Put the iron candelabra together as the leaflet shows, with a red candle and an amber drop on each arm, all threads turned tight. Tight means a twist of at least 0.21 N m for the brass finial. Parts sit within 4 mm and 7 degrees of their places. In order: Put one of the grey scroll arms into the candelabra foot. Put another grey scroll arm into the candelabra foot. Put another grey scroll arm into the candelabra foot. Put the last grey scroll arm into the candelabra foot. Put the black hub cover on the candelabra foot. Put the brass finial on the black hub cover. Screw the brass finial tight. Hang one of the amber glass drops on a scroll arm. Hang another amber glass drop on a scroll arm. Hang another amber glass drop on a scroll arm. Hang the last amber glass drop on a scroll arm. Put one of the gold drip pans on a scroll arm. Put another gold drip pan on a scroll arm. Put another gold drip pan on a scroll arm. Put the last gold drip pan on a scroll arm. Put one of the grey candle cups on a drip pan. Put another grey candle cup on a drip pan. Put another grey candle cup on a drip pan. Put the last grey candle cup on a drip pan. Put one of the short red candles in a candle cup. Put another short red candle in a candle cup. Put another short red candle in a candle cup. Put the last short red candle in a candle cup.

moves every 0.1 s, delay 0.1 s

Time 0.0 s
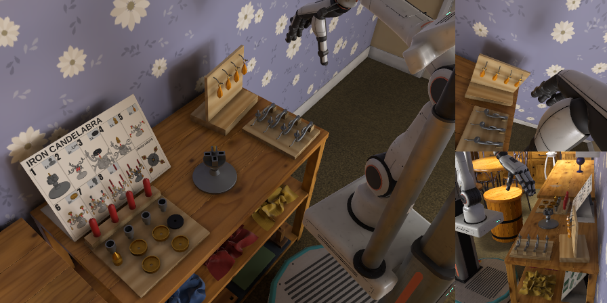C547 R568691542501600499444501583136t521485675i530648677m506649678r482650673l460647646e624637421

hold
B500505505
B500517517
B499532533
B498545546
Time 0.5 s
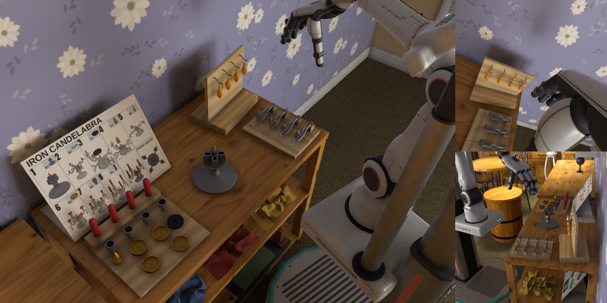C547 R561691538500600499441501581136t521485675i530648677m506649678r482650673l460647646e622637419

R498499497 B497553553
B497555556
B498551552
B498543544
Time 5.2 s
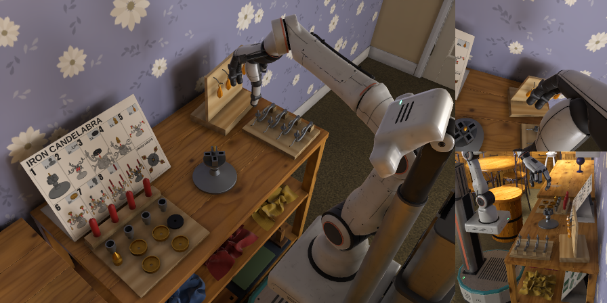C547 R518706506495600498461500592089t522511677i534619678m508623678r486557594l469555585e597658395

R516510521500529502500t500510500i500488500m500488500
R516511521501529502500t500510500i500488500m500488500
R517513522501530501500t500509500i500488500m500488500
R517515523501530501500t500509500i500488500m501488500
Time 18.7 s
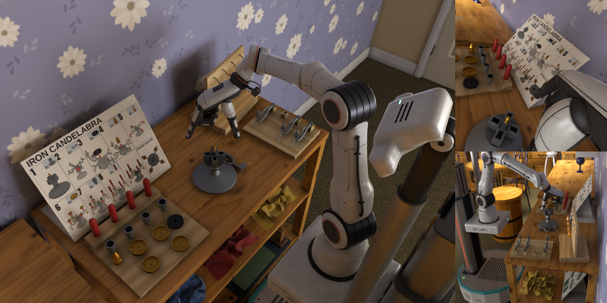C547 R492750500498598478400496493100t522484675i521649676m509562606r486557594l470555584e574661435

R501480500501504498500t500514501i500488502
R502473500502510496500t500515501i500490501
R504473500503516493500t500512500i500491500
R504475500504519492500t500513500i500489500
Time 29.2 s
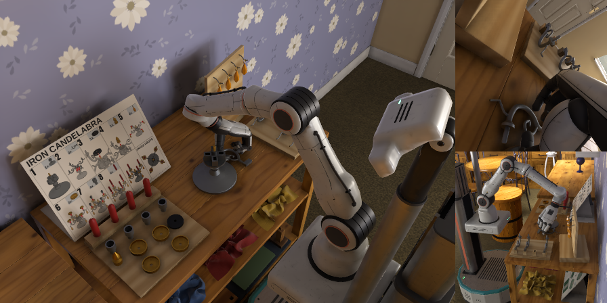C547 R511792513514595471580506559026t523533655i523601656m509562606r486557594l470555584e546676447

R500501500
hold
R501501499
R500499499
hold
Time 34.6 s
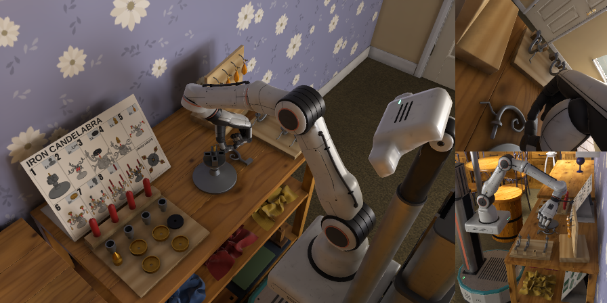C547 R511781513514595471580506559000t525553655i526576657m509562605r486557593l469556584e548674445

R501480500500499500500t499485502i497518500
R501477500500496500500t499487500i498513500
R500478499501491500500
R500481498502481501500
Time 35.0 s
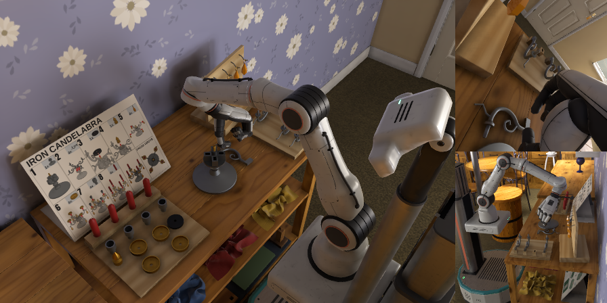C547 R511774513515595471579506561017t524540656i524594657m509562605r486557593l469556584e550672443

R500485498503473501500i500501500
R500489497503470501500
R500492497503470502500
R501494498503469503500
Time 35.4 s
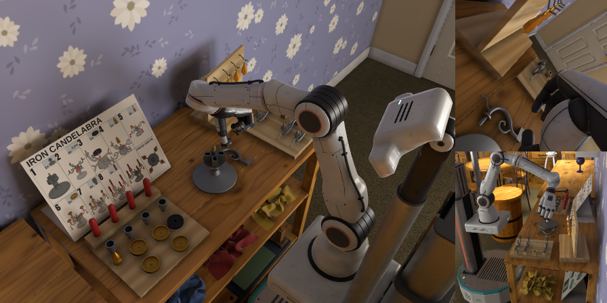C547 R511768513523596481552505586021t523536655i524596656m509562605r486557593l469556584e558665434

R501496497503469503500
R502498497502470503500
R502499497502470504500
R502501498502470504500
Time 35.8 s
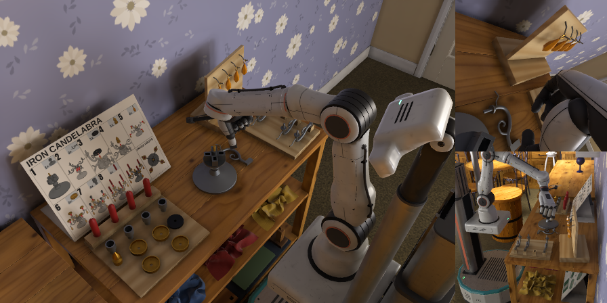C547 R511766513525597495507503600021t523536655i524596656m509562605r486557593l469556584e571659423

R502504498501471504500
R502508498500475504500
R502512499500481504500
R502516500501491503500
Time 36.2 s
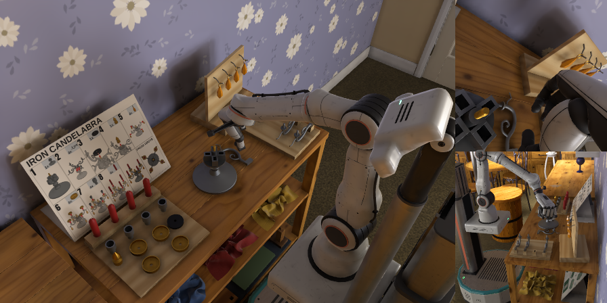C547 R511769513521598506464502593021t523536655i524596656m509562605r486557593l469556584e581657416

R502517500
R501510500500500501500
hold
hold
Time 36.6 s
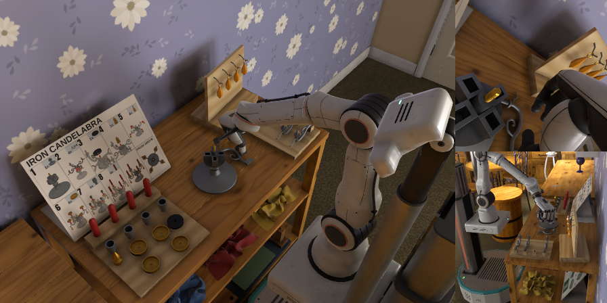C547 R511775513518598508456501590021t523536655i524596656m509562605r486557593l469556584e581657416

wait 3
R501500500
hold
hold
R500501500
R500508500
R501516500
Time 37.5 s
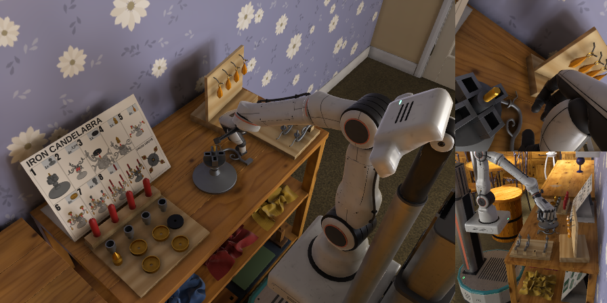C547 R512775513518598508456501590021t523536655i524596656m509562605r486557593l469556584e581657417

R501523500501500500500
R501527500
R500525499501499501500
R500519500
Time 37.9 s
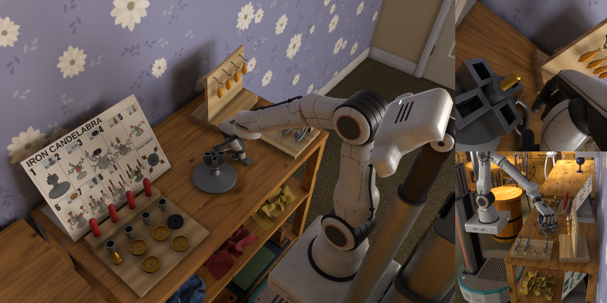C547 R512785513518598509456500590021t523536655i524596656m509562605r486557593l469556584e576658421

R501513500501500500500
R501509500
R501504499
hold
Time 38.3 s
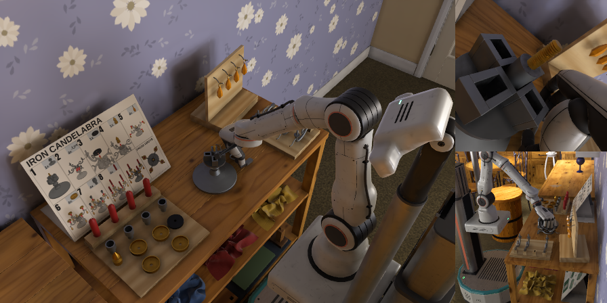C547 R512792513518598510456499590021t523536655i524596656m509562605r486557593l469556584e573659424

hold
R500499500
hold
R500500500
R501501500
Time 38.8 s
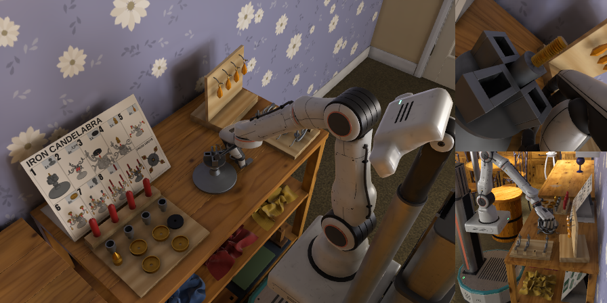C547 R512792513518598510456499590021t523536655i524596656m509562605r486557593l469556584e573659424

R501502500
R501502500
R501499500
hold
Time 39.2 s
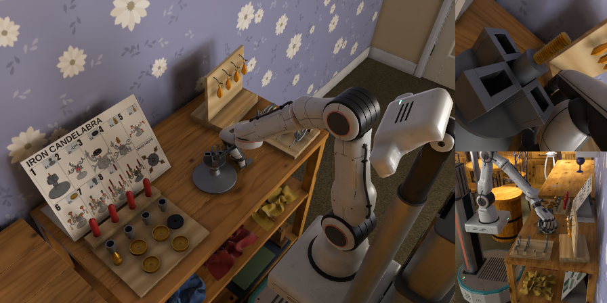C547 R512793513518598510456499590021t523536655i524596656m509562605r486557593l469556584e573659425

hold
R500500500
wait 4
Rt501504500i500498500
R501499499t501506500i500495500
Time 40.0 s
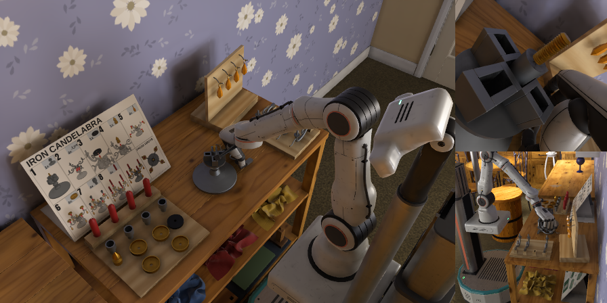C547 R512792513518598510456499590021t523537655i524596656m509562605r486557593l469556584e573659425

hold
Ri500495500
Ri500499500
Rt500498500
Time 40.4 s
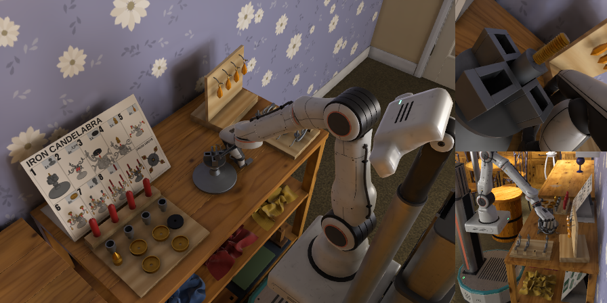C547 R512792513518598510456499590013t524542655i524592657m509562605r486557593l469556584e573659424

Rt500500499i501497499m500500499r500501499l501500499
Rt500503498i501494498m500499495r500500496l501501496
Rr500500496
Rt501505499i501495499m500500495r500500496l501501496
R500500500m500500495r500500496l501501497
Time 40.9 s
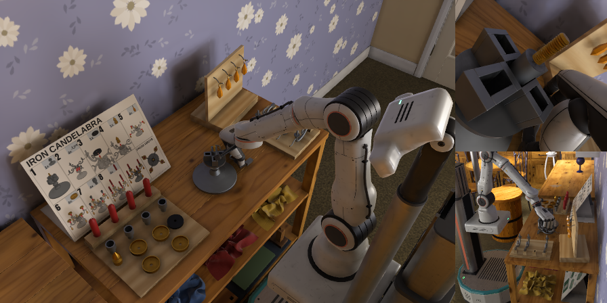C547 R512792513518598510456499590011t524542654i525589656m509561601r486557590l470556581e573659424

Rt501505499i501496499r500501496l501501497
Ri500496499m500500496r500501496l500501497
Rt500503499i500498500m500501497r500501497l500501497
Rm500502499r500502499l500500499
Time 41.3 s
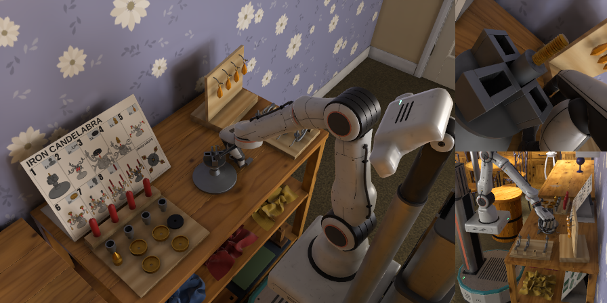C547 R512792513518598510456499590010t525543654i525588656m509561596r486557586l470558577e573659424

Rm500501502r500501501l500499501
Rm500500503r499500502l501499503
Rm500499503r499499502
Rr500500502
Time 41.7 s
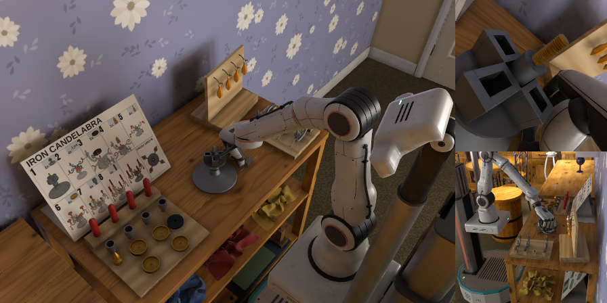C547 R512792513518598510456499590011t524542654i525588656m509562596r486559585l470557577e573659424

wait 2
R500500500t500501500i500499500
R500499499t500499500i500501500r499500499l500500499
Rt500499500
R501499500t500498500i500502500
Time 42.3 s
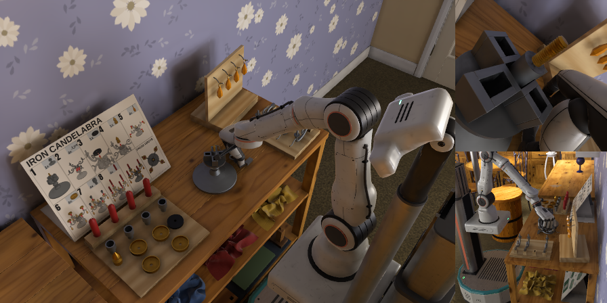C547 R512792513518598510456499590012t524542654i525589656m509562598r486558586l469557578e573659424

R501495500t500497500i500503500
R501489500500501501500t500496500i499506500m500500501r500499501l501500501
R501483500499503502500m500500504r500500503l500500502
R503480501499505503500t500499500m500500506r501498504
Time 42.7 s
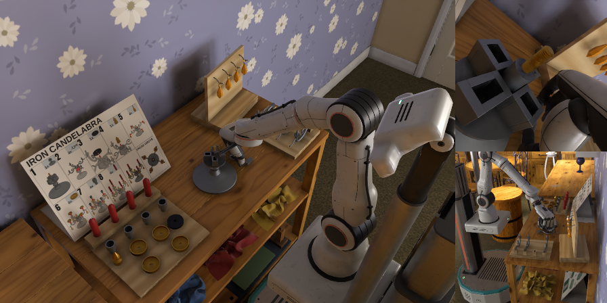C547 R512789513517598509457499590018t524538654i524594656m509562598r485558587l469557578e574658423

R503482502499505503500m500500505r500498504l500500502
R503487501498505502500m500500503r500500503l501500502
R502493501499503501500r500500503l500500502
Rr500501502l500500502
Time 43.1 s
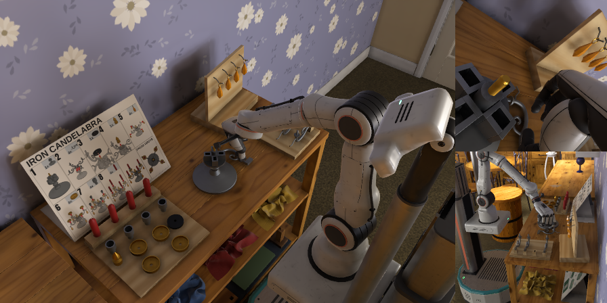C547 R512782513513599506464499593019t524538654i524595656m509561604r486557592l469557581e578657419

R501500500500500500500m500500501r500500502
Rl501499501
Rl501499501
Rt500497505i499506507
Rt500483517i497522519
Rt499464522i497540520
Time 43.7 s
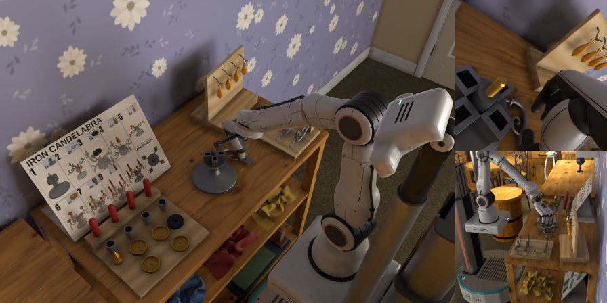C547 R513782513513599506464499593021t524537656i524597659m509561605r486557594l470556584e578657419

Rt498456513i499538510l500500501
Rt499468503i501526500
Rt498485499
Rt499494499
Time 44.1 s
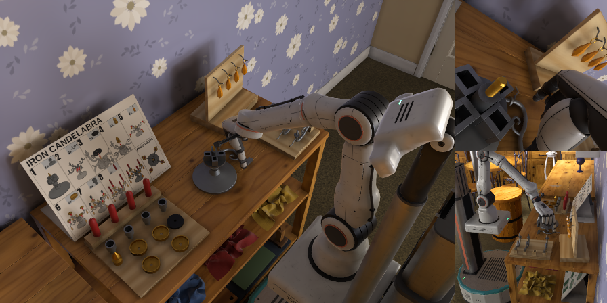C547 R512782513513599506464499593091t523490677i521644677m509561605r486557594l469556584e578657419

hold
Ri500501500
hold
hold
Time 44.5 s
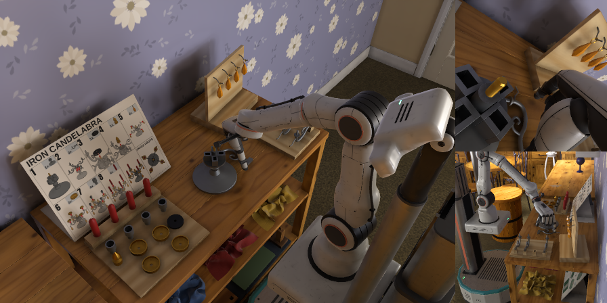C547 R512782513513599506464499593099t522485675i522649676m509561605r486557594l469556584e578657419

R500491500t500509501i500489502
R500481500t500514501i500488502
R499471499499501501500t500515501i500489501
R498468497498502502500t500512500i500490500
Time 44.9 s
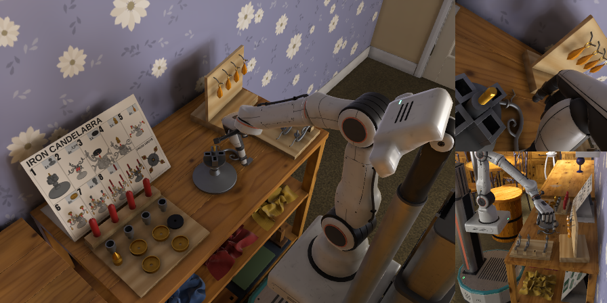C547 R512778514513599507464499593085t522494677i522639678m509561605r486557594l469556584e580657418

R496474497498502502500t500513500i500489500
R496485497498502502500t500513500i500489500
R497499498498502502500t500512500i500489500
R499507499t500510500i500489500
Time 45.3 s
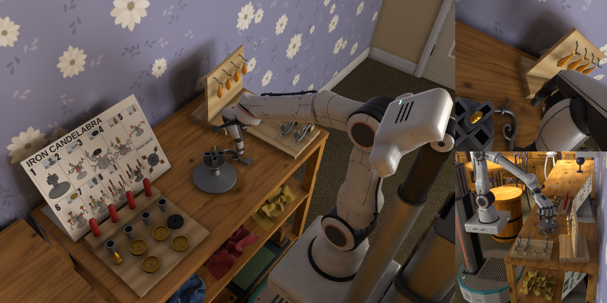C547 R510768512510599504467500594058t522513677i522623678m509561605r486557594l469556584e584657413

R500508499t500510500i500489500
Rt500509500i500488500
R500499500500500501500t500509500i500488500
Rt500509500i500488500
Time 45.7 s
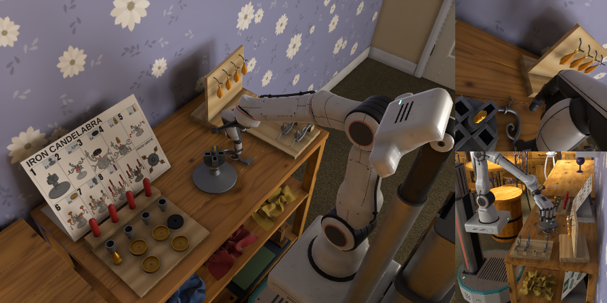C547 R510770512510600503468501595040t522524677i522610678m509561605r486557594l469556584e583657414

Rt500509500i500494500
Rt500503500i500495500
Rt500503500
Rt500503499i500494499m500500499r500500499
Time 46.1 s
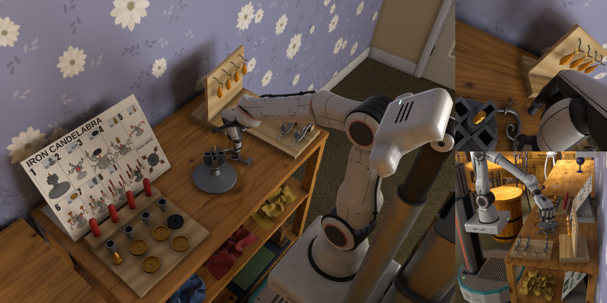C547 R510770512509600503468500595025t522534677i522599678m509561605r486557594l469556584e583657414

R501504500500499500500t499502500i499499500m500501500r500501500
R500511500
R500517499500498500500
R500519499500497500500
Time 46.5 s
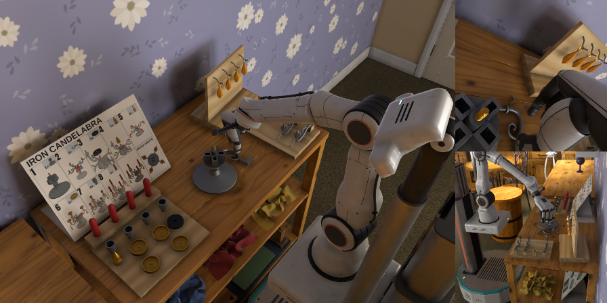C547 R510773512509600503467501594023t521535677i521597678m509562605r486557594l469556584e582657415

R501520499500497500500
R500518500500498500500
R500516499500498500500
R501514499
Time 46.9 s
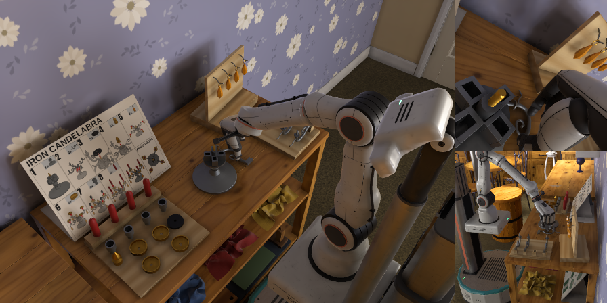C547 R510782512509600503463501593023t521535677i521597678m509562605r486557594l469556585e579657419

R501511499
R501509500
R500505500
R500502500
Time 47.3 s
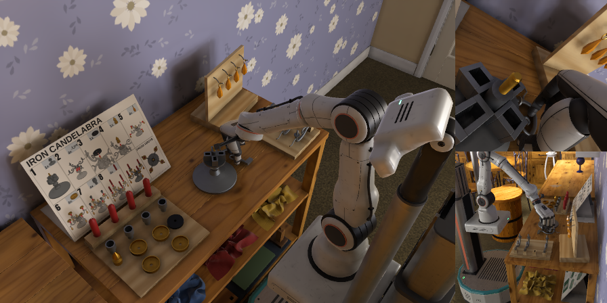C547 R510787511509600503462501592023t521535677i521597678m509562605r486557594l469556585e577658421

hold
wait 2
R501500500
R501501500
R501502500
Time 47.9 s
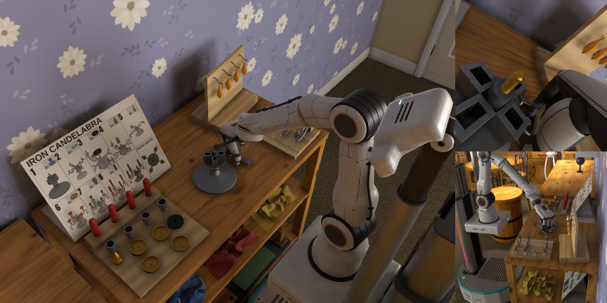C547 R510787512509600503462501592023t521535677i521597678m509562605r486557594l469556585e576658422

R501499500
hold
hold
R500500499
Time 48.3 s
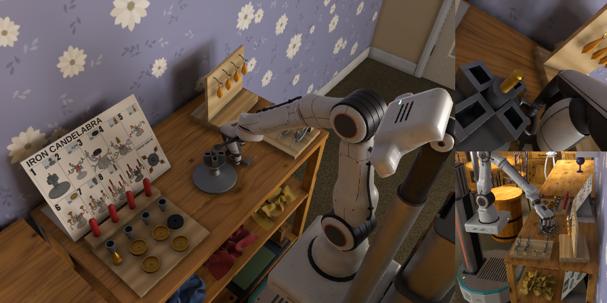C547 R510787512509600503462501592023t521535677i521597678m509562605r486557594l469556585e576658422

hold
hold
R500499501500498500500t500501500i500497500
R500499501500496500500t501503499i501495499
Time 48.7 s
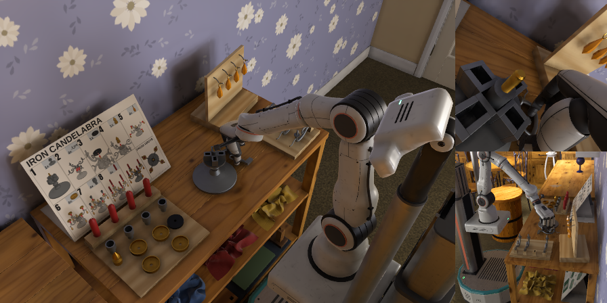C547 R510787511509600503462501592023t521535677i521597678m509562605r486557594l469556585e576658422

R500500501500496500500t501511498i501488497m500500497r500500497l501500498
Rt502519496i503481495m500499495r500500496l501501496
Rt500501501i499502501m499500501r500500501l501499501
Rt500503500i500498500m499500502r500500501l500499501
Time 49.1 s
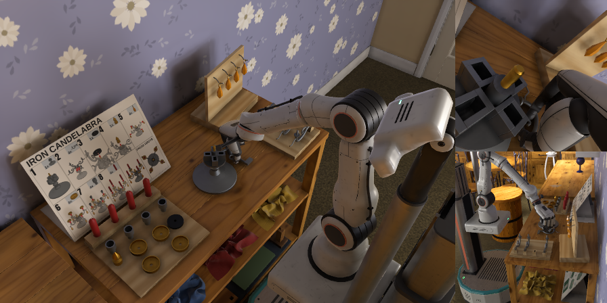C547 R509788512509600503458501591012t522542676i522589677m509562602r486557591l470556582e576658422

Rt499500500i499500500m500501500r500500499l500500499
Rt500504499i500495499m500500497r500500497
Rm500500497r500501497
Rl501500499
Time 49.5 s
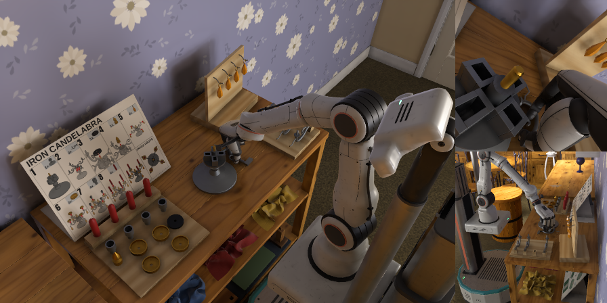C547 R509787512509600503458501591011t522543676i522588677m509562601r486557590l470556581e576658422

Rt500504499m500500499
Rr500500499l500500499
Rm500500499
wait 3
Rt500502500i500498500
Rt500501500i500500501
Rt500499500i500501500
Rt500498500i500502500
Rt500497500i500502499
Rt500497500i500503500
Rt500497500i500504500
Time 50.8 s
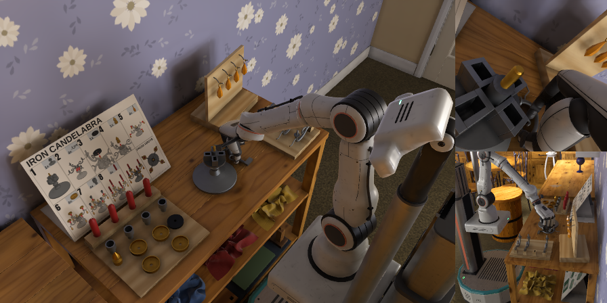C547 R509788512509600503458501591014t521540676i522590678m509562600r486558589l469556580e576658422

hold
Ri499503500m500500502r500500501l500500501
Rt500499500m500500503r500500502l500500502
R500496500i499502500m500500503r500500503l500500502
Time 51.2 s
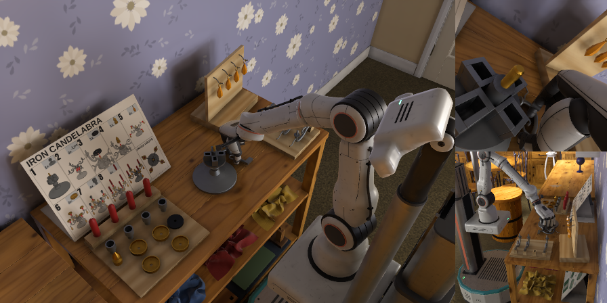C547 R509788512509600503458501591019t521538676i522594678m509562600r486558589l469556580e576658422

R500490499t500499500m500500503r500500503l501500502
R502484500i500501500m500500503l501500502
R505478502t500499500r500499502l501499502
R506478504
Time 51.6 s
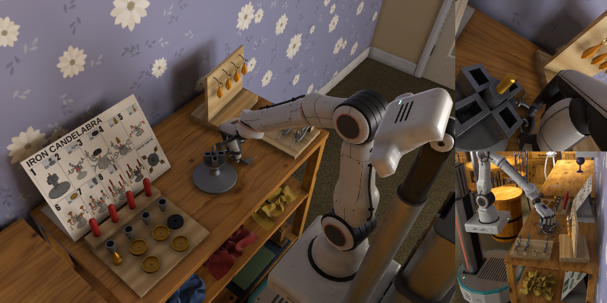C547 R510784512509600503458501591021t521537676i521597678m509562604r486558593l470556583e578657420

R506482504
R504489502
R502495501
hold
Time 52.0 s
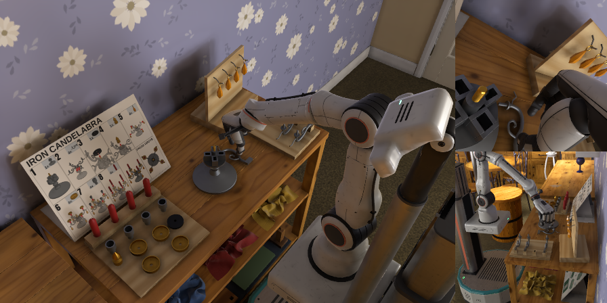C547 R512776513509600503458501591021t521536676i522597678m509562605r486557594l470555585e581657416

hold
hold
Rt500498501i499503501
Rt500487503i499515503
Rt500470503i499533502
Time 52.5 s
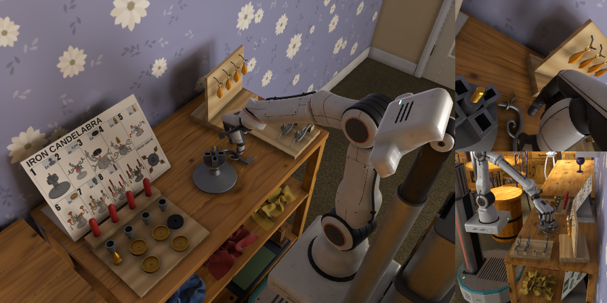C547 R512776514509600503458501591023t521536676i521598678m509562605r486557594l470555585e581657417

Rt500460500i500537499
Rt500464496i501532495
Rt500478496i501518496
hold
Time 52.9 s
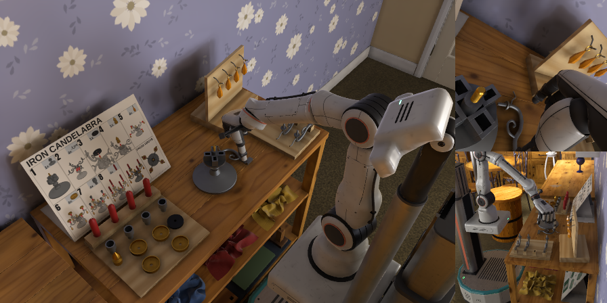C547 R512776514509600503458501591086t521494678i521640678m509562605r486557594l470555585e581657417

hold
hold
R502499500500505500500t500509502i500495502
R503497500500511500500t500514502i500489502
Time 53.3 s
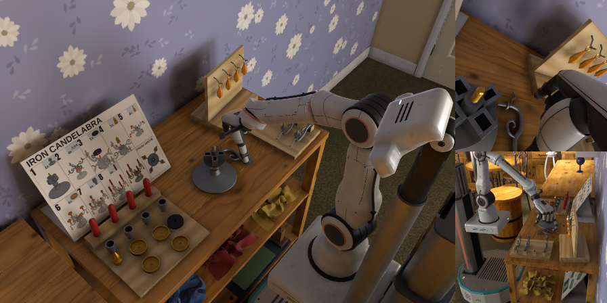C547 R512776514509600503458501591099t521484675i521649676m509562605r486557594l470555585e581657417

R503496500500513500500t500513501i500490501
R504497500500513500500t500508500i500490500
R504497500500513500500t500506500i500489500
R504497500501513500500t500509500i500488500
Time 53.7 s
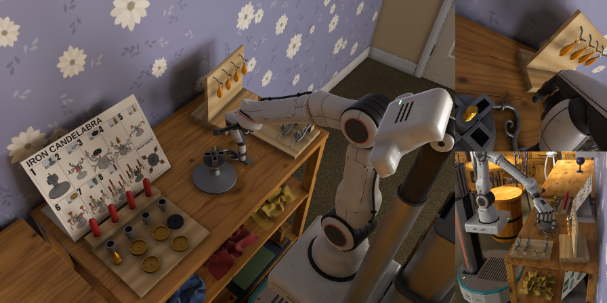C547 R513775514509600501475501597077t521500677i521635678m509562605r486557594l470555585e581657417

R504497500501513500500t500510500i500488500
R503497500500513500500t500509500i500488500
R503497500500513500500t500509499i500488496
R504498500500514499500t500509500i500488489
